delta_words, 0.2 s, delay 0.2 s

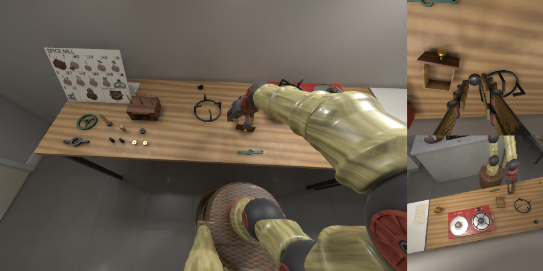R 150 601 434, -11 92 37, -99 -8 -10, 26. Base. Camera 735, 0 88 47, 100 0 0

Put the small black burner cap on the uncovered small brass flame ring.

R right 101 up 23 away 34 cw 12 tipright 1 close 8 B500500500
